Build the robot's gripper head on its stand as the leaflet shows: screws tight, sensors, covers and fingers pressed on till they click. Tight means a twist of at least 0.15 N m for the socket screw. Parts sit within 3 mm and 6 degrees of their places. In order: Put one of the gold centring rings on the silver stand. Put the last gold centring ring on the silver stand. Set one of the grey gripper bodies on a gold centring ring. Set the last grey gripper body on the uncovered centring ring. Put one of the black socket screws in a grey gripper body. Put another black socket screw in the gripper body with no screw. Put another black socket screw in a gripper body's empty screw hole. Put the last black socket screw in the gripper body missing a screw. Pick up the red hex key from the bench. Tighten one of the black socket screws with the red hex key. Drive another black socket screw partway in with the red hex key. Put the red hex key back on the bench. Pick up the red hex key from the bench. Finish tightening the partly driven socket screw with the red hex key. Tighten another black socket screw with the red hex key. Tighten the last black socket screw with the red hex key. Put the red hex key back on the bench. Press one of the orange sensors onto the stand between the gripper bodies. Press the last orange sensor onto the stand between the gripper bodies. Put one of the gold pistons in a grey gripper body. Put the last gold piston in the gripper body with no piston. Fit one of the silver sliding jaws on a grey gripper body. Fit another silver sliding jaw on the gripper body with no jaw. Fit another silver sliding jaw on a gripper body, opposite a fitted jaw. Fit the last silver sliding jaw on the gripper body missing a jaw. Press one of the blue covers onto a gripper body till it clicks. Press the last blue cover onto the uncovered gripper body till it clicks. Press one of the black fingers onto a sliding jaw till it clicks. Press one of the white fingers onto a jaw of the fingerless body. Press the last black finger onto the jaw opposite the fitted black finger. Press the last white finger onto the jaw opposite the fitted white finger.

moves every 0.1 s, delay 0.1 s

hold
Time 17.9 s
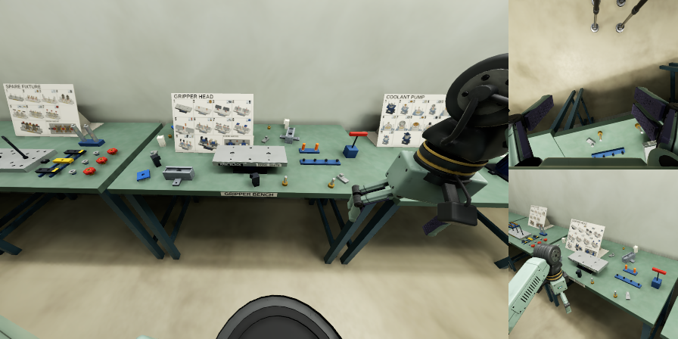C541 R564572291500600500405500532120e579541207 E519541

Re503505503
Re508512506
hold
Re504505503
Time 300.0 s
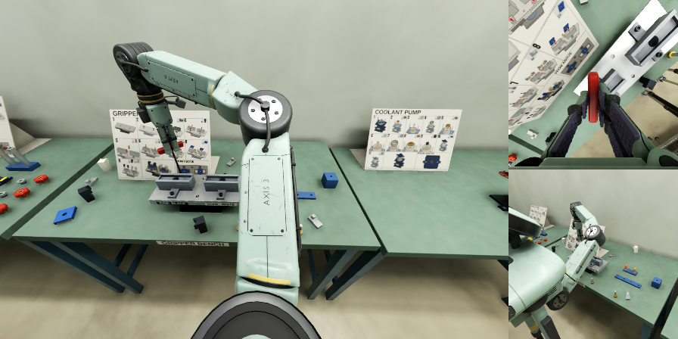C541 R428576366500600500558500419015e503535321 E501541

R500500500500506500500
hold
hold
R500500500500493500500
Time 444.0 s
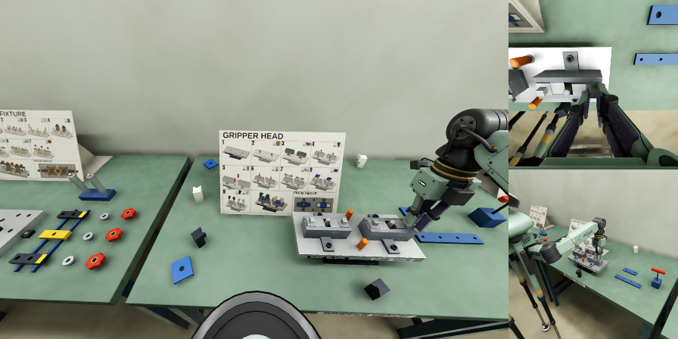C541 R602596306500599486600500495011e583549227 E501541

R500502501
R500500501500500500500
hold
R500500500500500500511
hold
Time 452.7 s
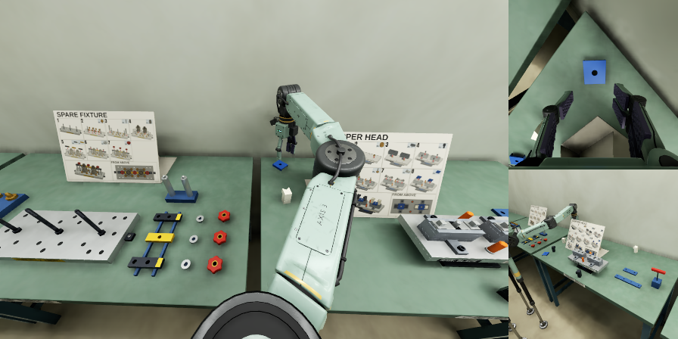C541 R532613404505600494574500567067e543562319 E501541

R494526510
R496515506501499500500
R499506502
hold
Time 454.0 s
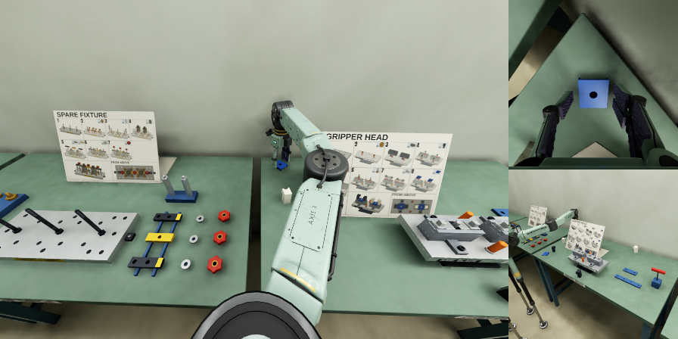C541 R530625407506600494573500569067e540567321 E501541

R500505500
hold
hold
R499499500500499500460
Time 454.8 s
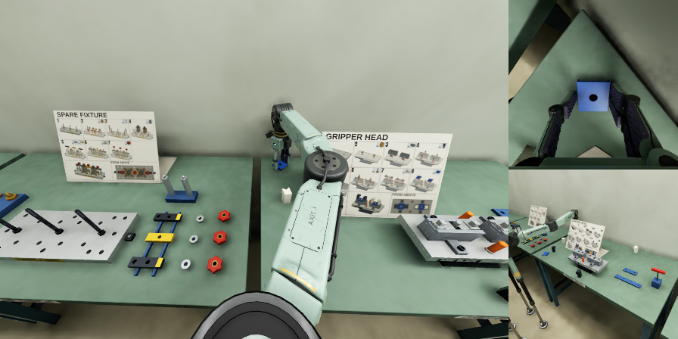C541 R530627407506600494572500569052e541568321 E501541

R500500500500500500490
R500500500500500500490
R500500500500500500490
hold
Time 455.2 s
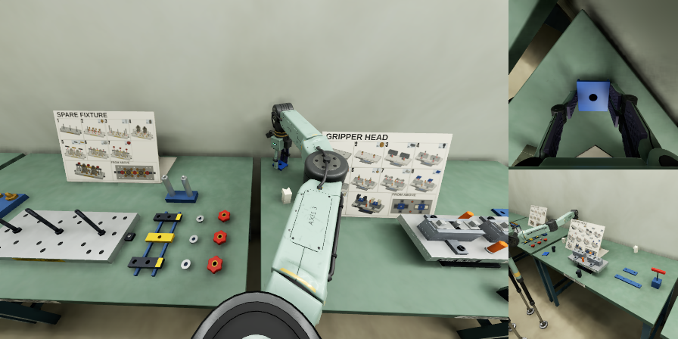C541 R530627407505600494572500569051e541568321 E501541

hold
R500494500
R500482500
R500479500
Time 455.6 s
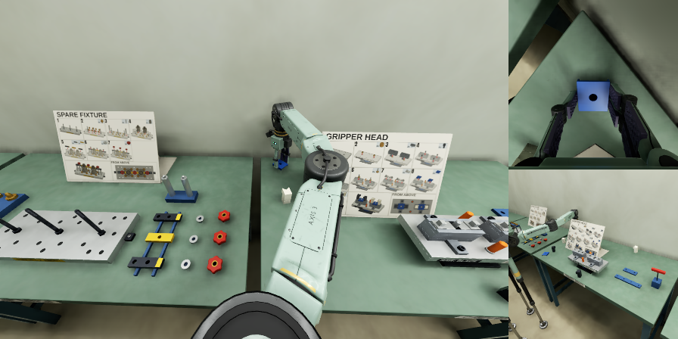C541 R530625407505600494572500569050e541568321 E501541

R500487500
hold
hold
hold
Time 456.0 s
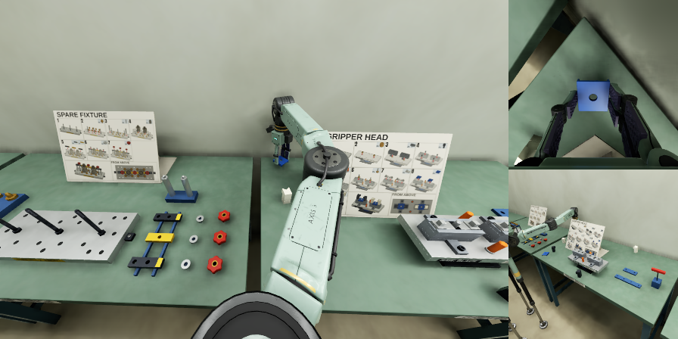C541 R530620407505600494572500569050e540565321 E501541

hold
hold
R500501500
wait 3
R500497495
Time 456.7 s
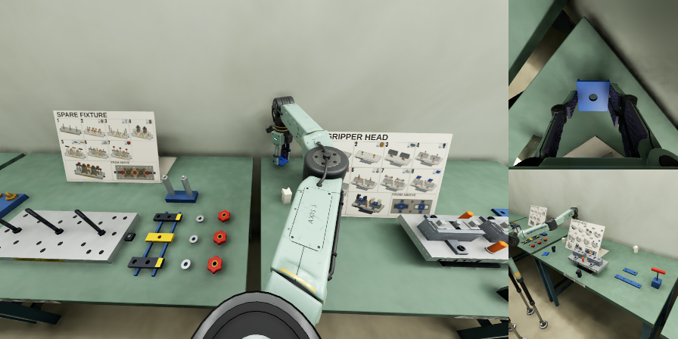C541 R530621407505600494572500569050e540565321 E501541

R499493488
R500487478
R499483469
R499479462500500501500
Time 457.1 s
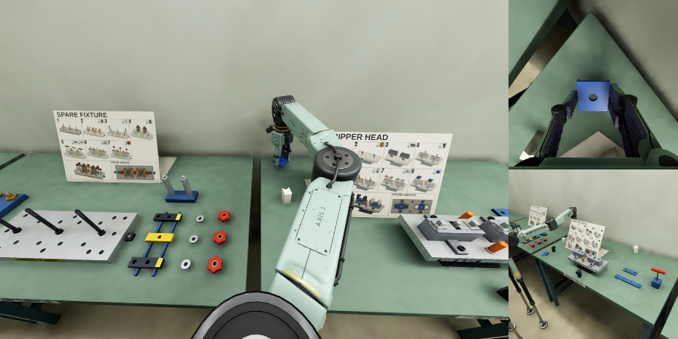C541 R530618402506600495572499569050e546563317 E501541

R499476456
R499474455500500502500
R498474455
R498475455499501502500
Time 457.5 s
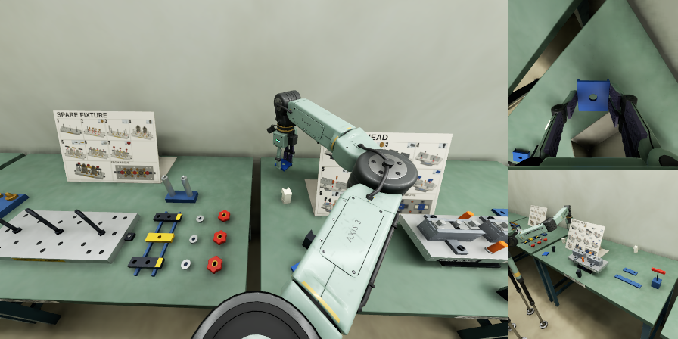C541 R530608384505600497572498569050e561556303 E501541

R498475455
R499475455500500501500
R499475455500500501500
R499474455500500502500
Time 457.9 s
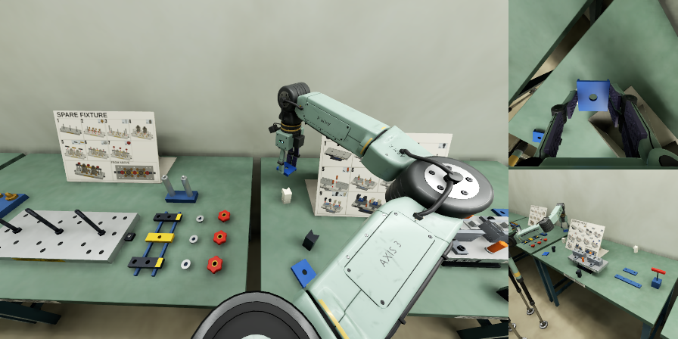C541 R529596362504600498572498569050e572548285 E501541

R498474455
R499475455
R499475454499500501500
R498474455
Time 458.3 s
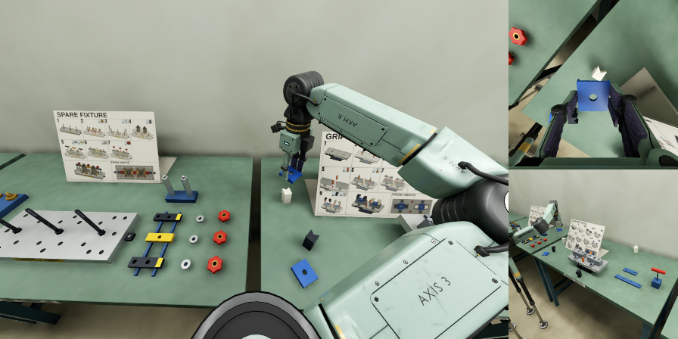C541 R528587345503600499572499569050e576544273 E501541

R498474455500500501500
R499475456500500501500
R499475456500500502500
R499477460
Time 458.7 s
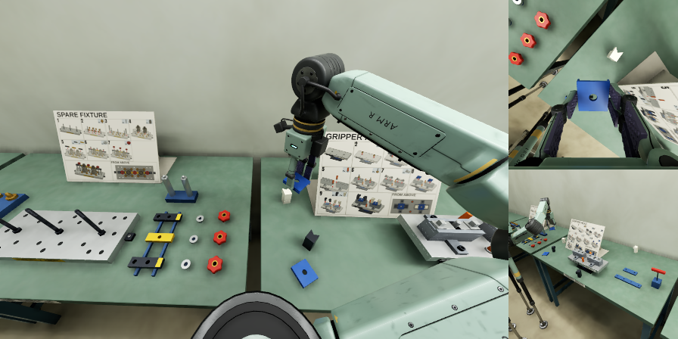C541 R528575324502600500573499569050e580540254 E501541

R499481466
R499487477
R499491486
hold
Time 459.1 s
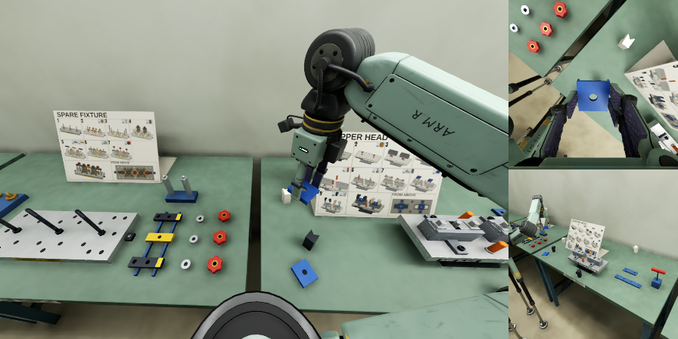C541 R527568311501600500573499569050e580540246 E501541

R500499498
R500500500
hold
hold
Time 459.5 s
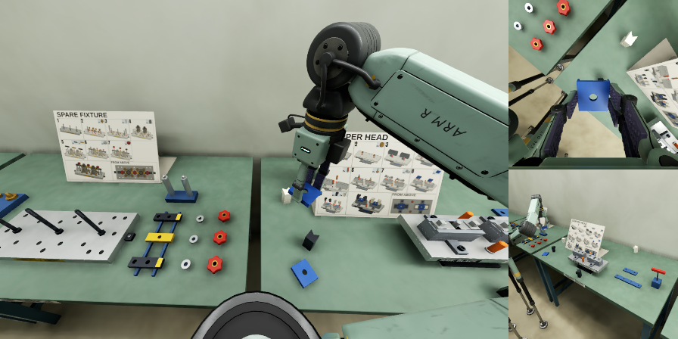C541 R527567310500600499572500569050e580540246 E501541

hold
Re502505504
Re505513511
hold
Re502506505
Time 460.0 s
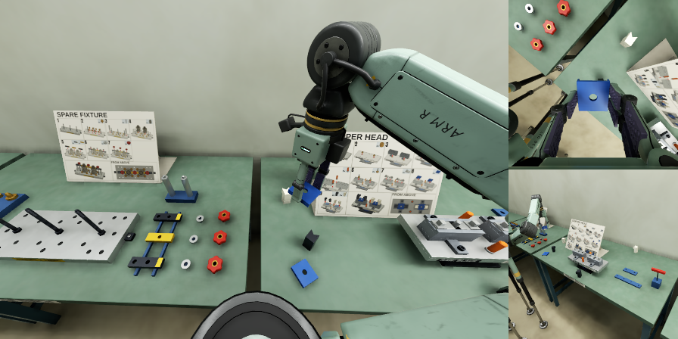C541 R527567310500600500572500569050e582543248 E501541

hold
hold
hold
B500499500
B498496500
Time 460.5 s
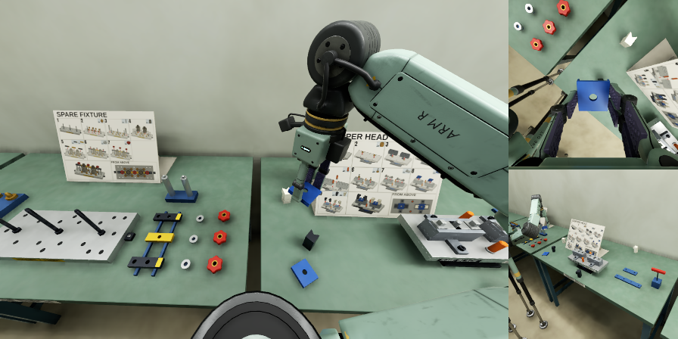C541 R527567310500600500572500569050e582543249 E501541

B496491500
B494485500
B492480500
B490475500
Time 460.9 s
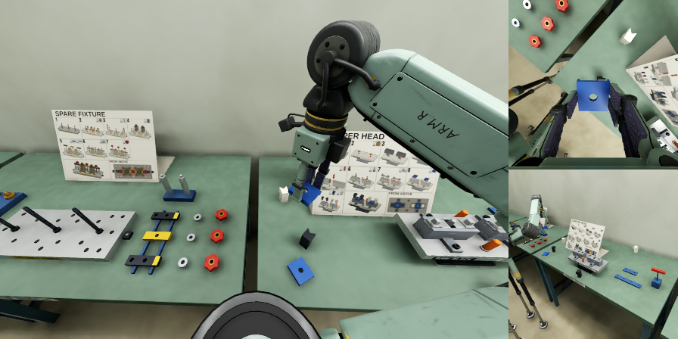C541 R527567310501600500572500569050e582543249 E501541

B488471500
B486467500
B485464500
B484461500
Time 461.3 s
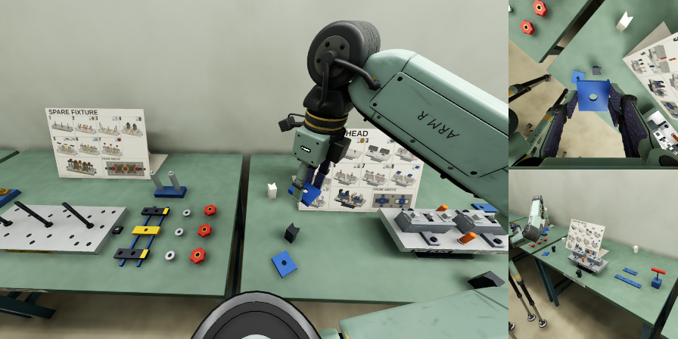C541 R527567310500600500572500569050e584543248 E501541

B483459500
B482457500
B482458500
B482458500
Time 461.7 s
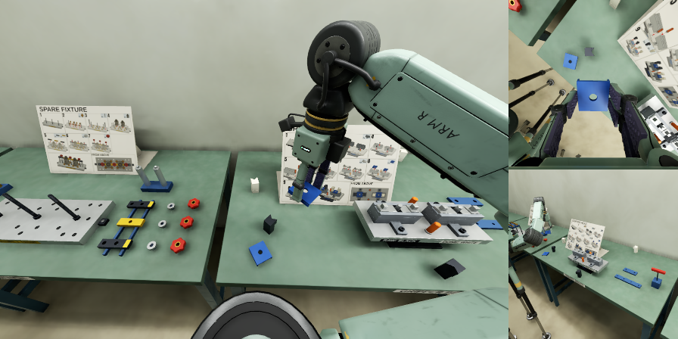C541 R527567310500600500572500569050e582543249 E501541

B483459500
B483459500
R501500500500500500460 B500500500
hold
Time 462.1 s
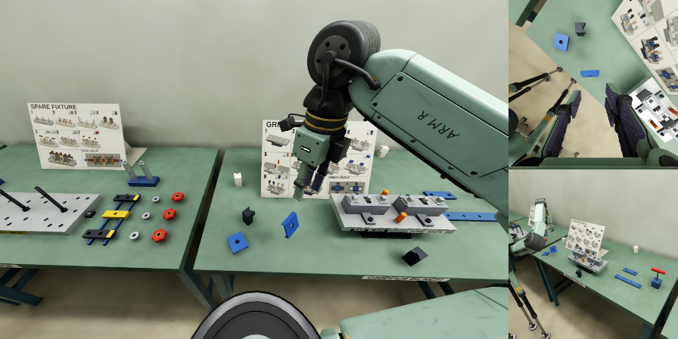C541 R527567310500600500572500569041e581543250 E501541

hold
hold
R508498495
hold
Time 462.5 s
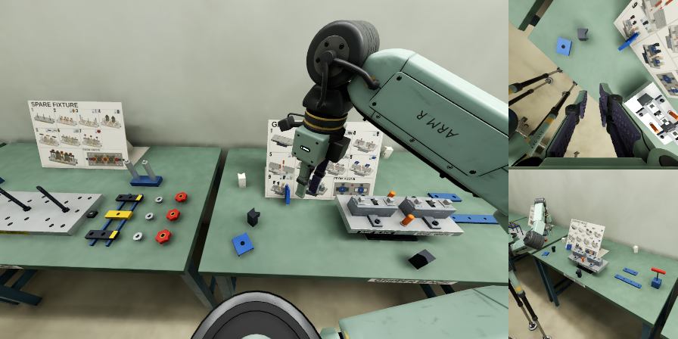C541 R527567310501600500572500569012e581543250 E501541

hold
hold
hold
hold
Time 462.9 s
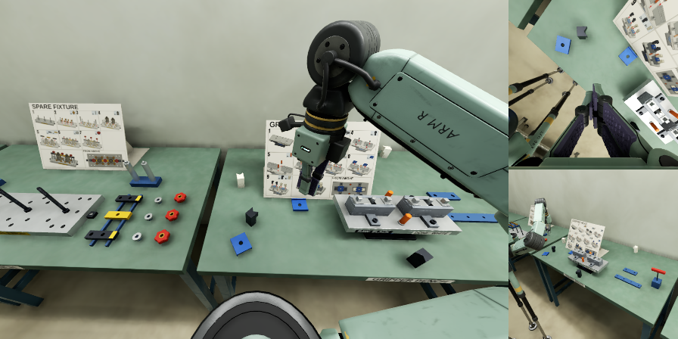C541 R527567310500600500572500569000e582543249 E501541

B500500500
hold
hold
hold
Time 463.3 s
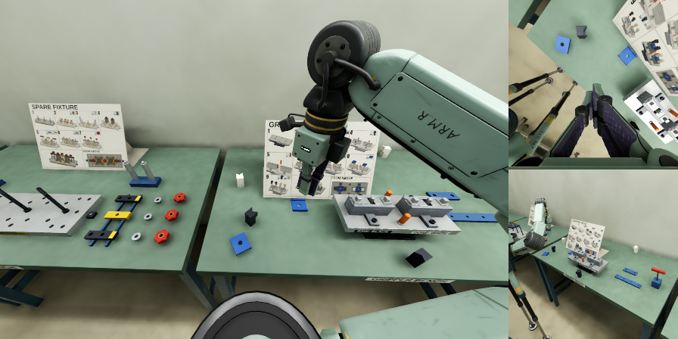C541 R527567310500600500572500569000e582543249 E501541

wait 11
R500501501500501500540
R502507504501503501540e499496491
R504516508503507503540e499496482
R507525513505511504540e503505482
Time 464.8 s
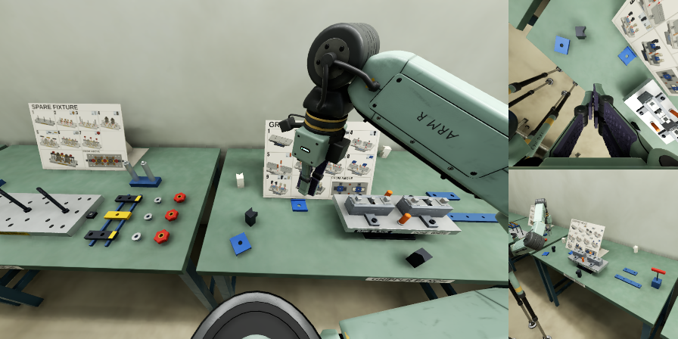C541 R527568311500600500574500567003e581543248 E501541

R509531516507513505540
R509535518507514505540
R509535518508515504540
R509535518508515504535
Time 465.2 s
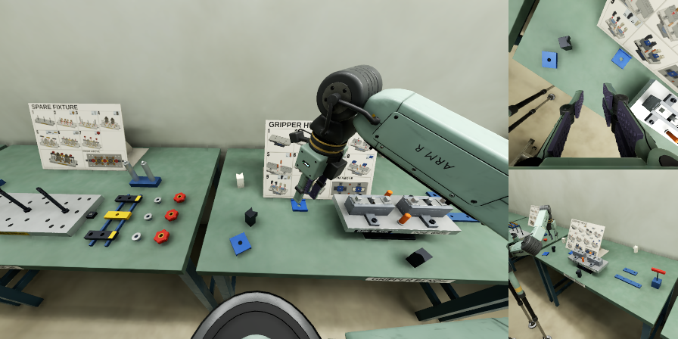C541 R531581317494599509585500553037e584548241 E501541

R509535518509515504500
R510534518509515503500
R509534518509515502500
R509535518509515502500
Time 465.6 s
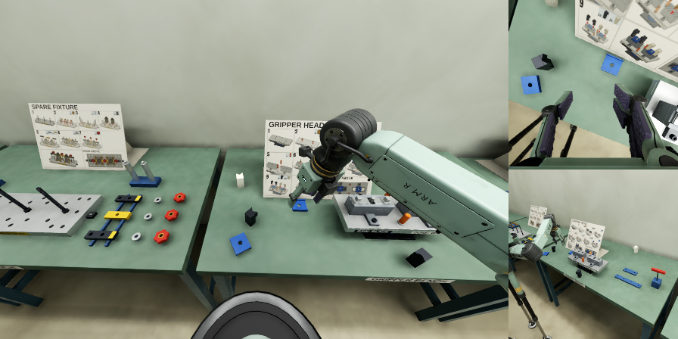C541 R535596325492597522594500533072e586556237 E501541

R509534518509515502500
R510534518509515501500
R509534517508515500500
R508527514507512500500
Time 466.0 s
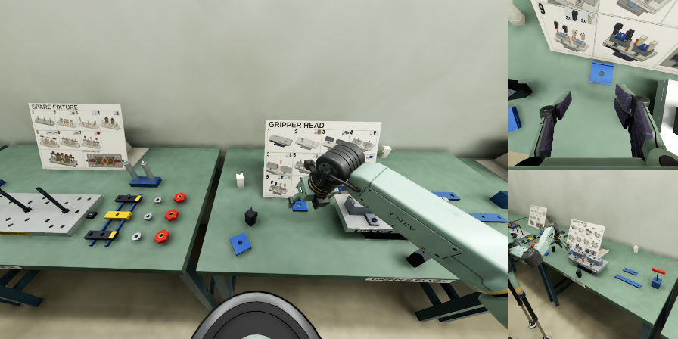C541 R539613334497593536600500508072e588565235 E501541

R505519510506508500500
R503509505
R501502501501502500500
hold
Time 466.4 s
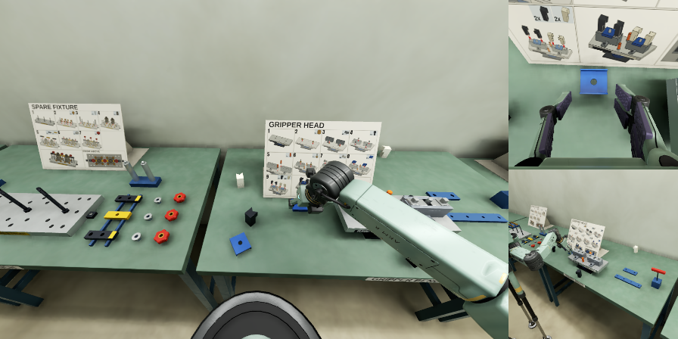C541 R541620337501591542600500498072e588568235 E501541

hold
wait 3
R500499500
hold
hold
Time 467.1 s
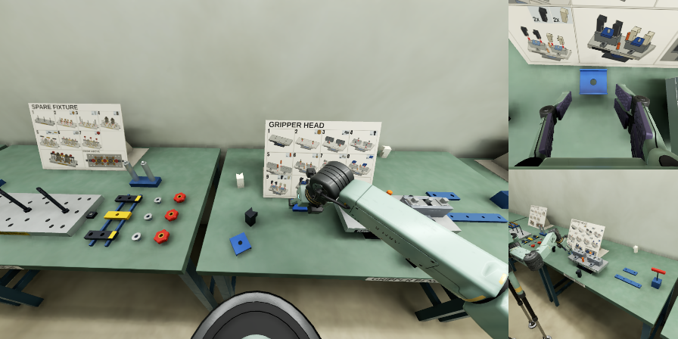C541 R541619337501591542600500498072e588568235 E501541

hold
R500504502
R501509504500499500500
R501513506
R500514507
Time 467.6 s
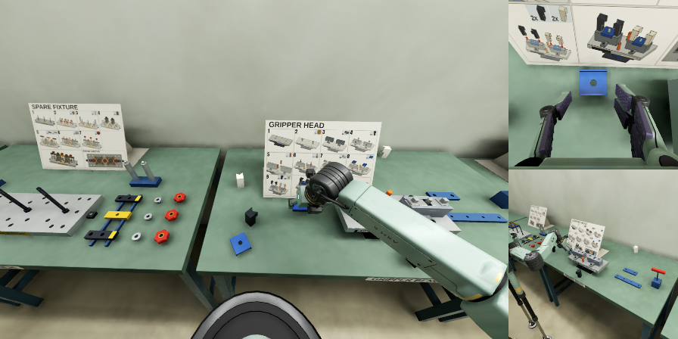C541 R542621338501591542600500498072e588569235 E501541

R500510505
hold
hold
R500499499500500500460
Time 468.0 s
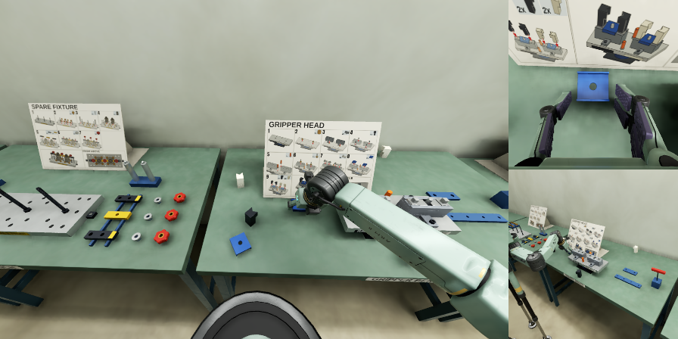C541 R542625340501591542600500499072e589571237 E501541

R500500500500500500460
R500500500500500500460
R500500500500500500460
R500500500500500500460
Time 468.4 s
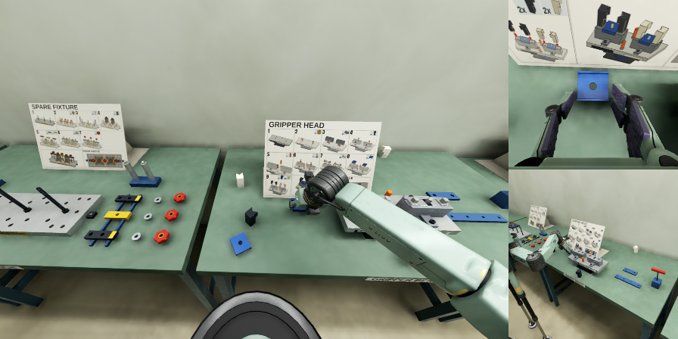C541 R542625340501591542600500499058e589571237 E501541

R500500500500500500490
R500500500500500500490
R500500500500500500490
R500499500
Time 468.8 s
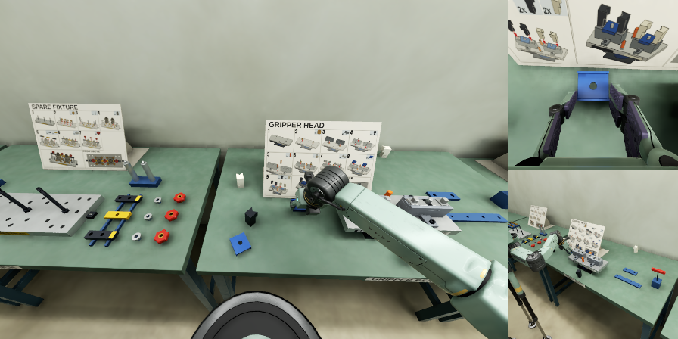C541 R542625340501591542600500499055e588571237 E501541

R500496500
R500491500
R500485500
R500482500
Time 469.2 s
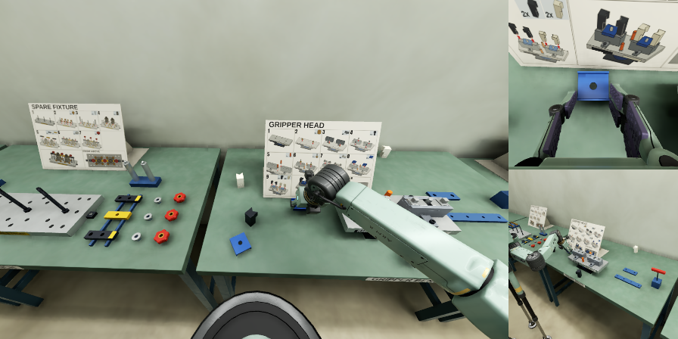C541 R542623340501591542600500499055e588570237 E501541

R500485500
R500490500
R500495500
hold
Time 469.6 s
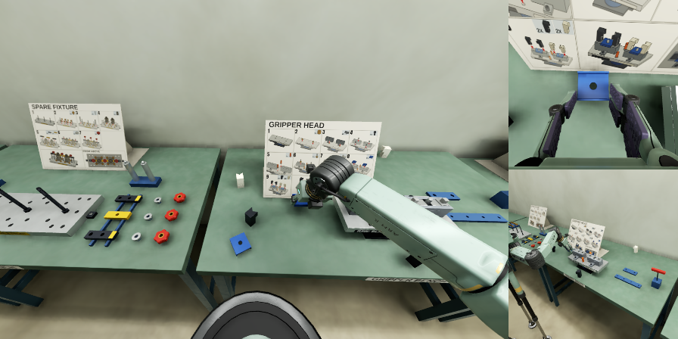C541 R542617340501591542600500499055e588567237 E501541

hold
hold
R499497499497498500500
R498494498493495500500
R497493496489493499500
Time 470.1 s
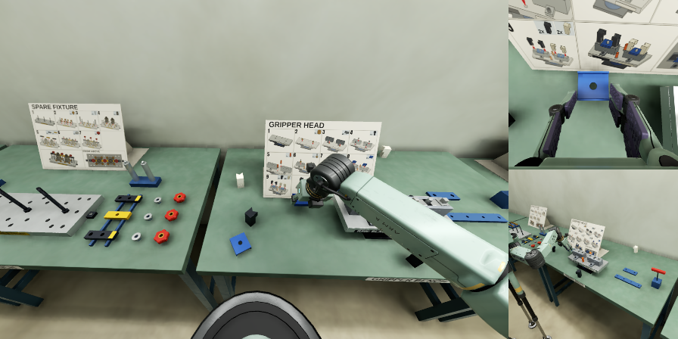C541 R541616340500591540600500500055e588566238 E501541

R497493495486491499500
R497493495485490499500
R496493495485490498500
R496495494485490497500
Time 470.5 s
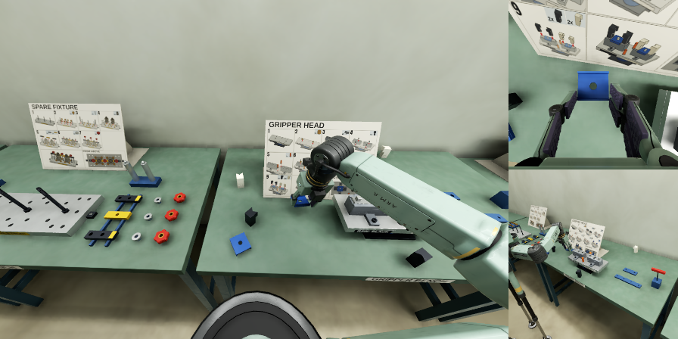C541 R540613338497597522599500512055e587560246 E501541

R496496494485490497500
R497496495486490496500
R497497495486491496500
R497498494486491495500
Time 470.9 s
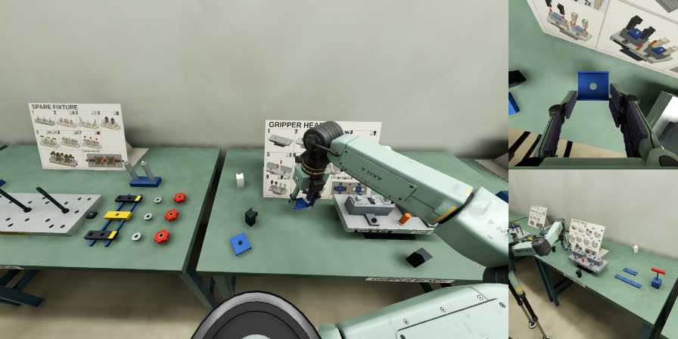C541 R539611335500600500596500527055e584554257 E501541

R497499494486490494500
R497499495486490494500
R498499495486490494500
R498499495487490493500
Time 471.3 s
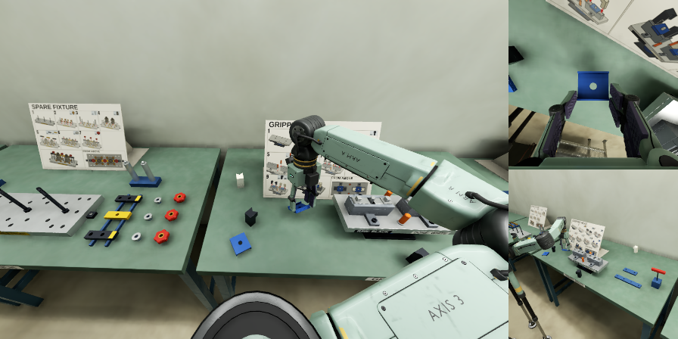C541 R537610333511597477590500543055e579549272 E501541

R497500495487490493500
R497500495488490492500
R497500495488490491500
R497500495488490491500e482488523
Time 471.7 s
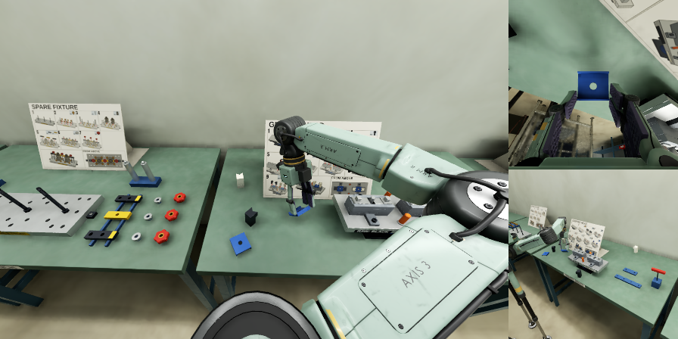C541 R536610330526589462583500556055e573547282 E501541

R498500495488490491500e478482522
R498500496489491490500e479487522
R497501496489490490500e480492522
R497502495489490490500e478490521
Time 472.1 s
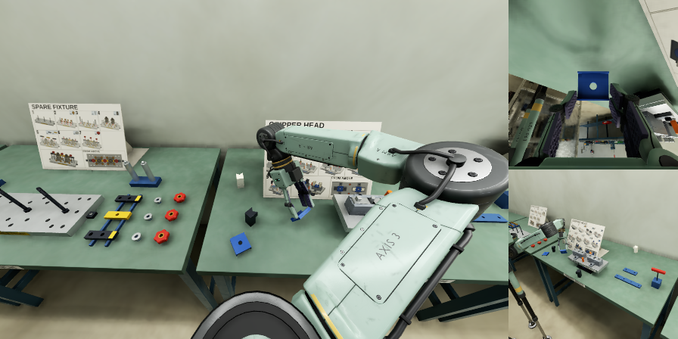C541 R535611328544576452574500567055e564541292 E501541

R498503495490490489500e474486520
R498504495490490489500e470485521
R497505496491490489500e470488521
R497506496491490488500e470492521
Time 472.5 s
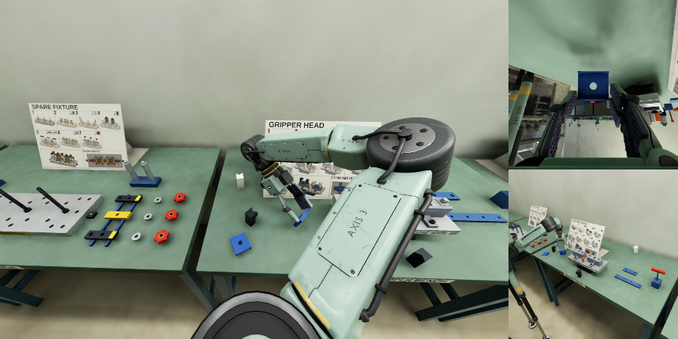C541 R534612326562560450563500578055e552536301 E501541

R497507496492490488500e470495520
R498506497494492491500e476497516
R498504498496495494500e483498511
R499502499498498497500e491500506
